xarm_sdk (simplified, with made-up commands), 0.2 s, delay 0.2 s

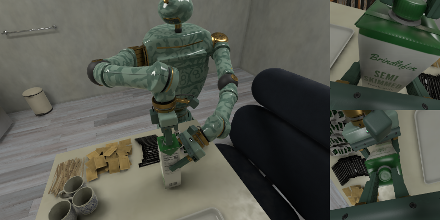R 598 -224 242, 1 0 -100, 100 -8 1, 26. L 598 -224 131, 1 -89 -46, -100 -1 0, 69. Camera 985 -316 633, -80 19 -57, 28 96 -8
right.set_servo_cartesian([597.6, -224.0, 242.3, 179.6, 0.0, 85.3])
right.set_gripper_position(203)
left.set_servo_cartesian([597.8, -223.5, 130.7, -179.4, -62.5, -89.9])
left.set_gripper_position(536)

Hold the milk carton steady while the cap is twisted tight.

right.set_servo_cartesian([598.3, -224.2, 240.6, 179.4, -0.6, 43.5])
right.set_gripper_position(157)
left.set_servo_cartesian([597.8, -223.7, 131.0, -179.2, -62.5, -90.1])
left.set_gripper_position(513)
